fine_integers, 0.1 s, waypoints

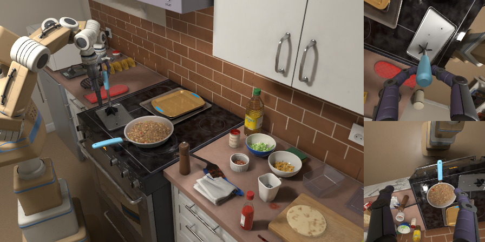R 365 -186 1324, 0 0 -100, 0 100 0, 126, tips 0 -74 146, 0 74 147. L 482 310 1165, 1 1 -100, -75 -66 -1, 26, tips 0 21 146, 0 -21 147. Base. Camera 241 -1374 1946, 32 77 -56, 91 -41 -3
36475,-18558,132395,2,-31399,3,12610,0,-7439,14612,0,7363,14674,48227,31023,116478,-28573,12835,-43,2620,0,2134,14604,0,-2146,14659,0,0,0

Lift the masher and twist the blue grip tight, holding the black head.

36507,-18519,132385,0,-31407,-5,12610,0,-7436,14613,0,7360,14675,48205,30982,116005,-28573,12840,-42,983,0,804,14111,0,-140,13898,-15,51,1
